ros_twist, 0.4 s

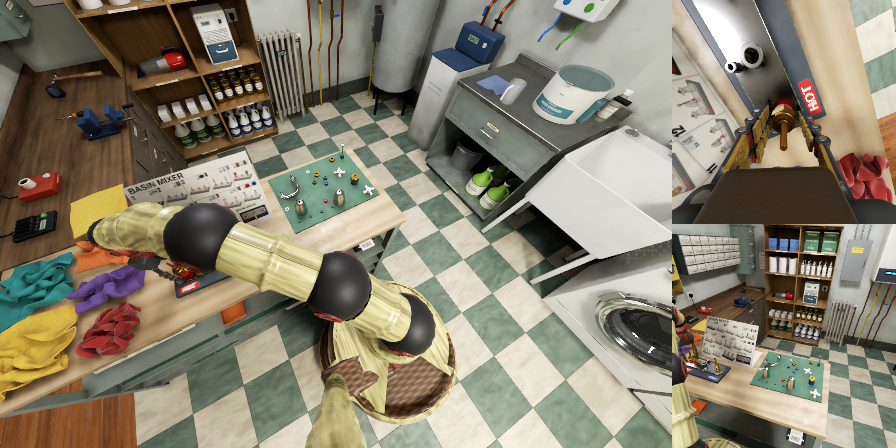R 495 596 77, 0 -1 -100, -95 33 0, 47. Base. Camera 39 175 859, 46 -19 -86, -38 -93 1

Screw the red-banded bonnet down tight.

twist: {linear: {x: 0.002, y: -0.002, z: 0.001}, angular: {x: -0.01, y: 0.01, z: 1.79}}
gripper: {position: 0.047}
cmd_vel: {linear: {x: 0.000, y: 0.000}, angular: {z: 0.000}}
